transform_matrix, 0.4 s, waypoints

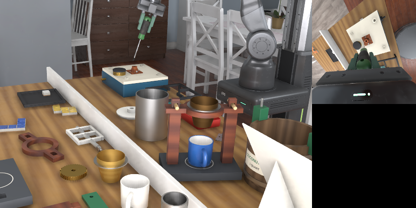R 411 -355 1050, 26 -12 -96, -89 35 -29, 33. Base. Camera 1314 1323 1403, -47 -81 -34, -87 49 4
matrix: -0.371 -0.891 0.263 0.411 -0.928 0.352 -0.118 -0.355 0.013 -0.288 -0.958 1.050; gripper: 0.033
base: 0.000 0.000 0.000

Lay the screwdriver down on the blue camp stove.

matrix: -0.830 -0.377 0.411 0.395 -0.483 0.855 -0.191 -0.359 -0.279 -0.357 -0.891 1.046; gripper: 0.023
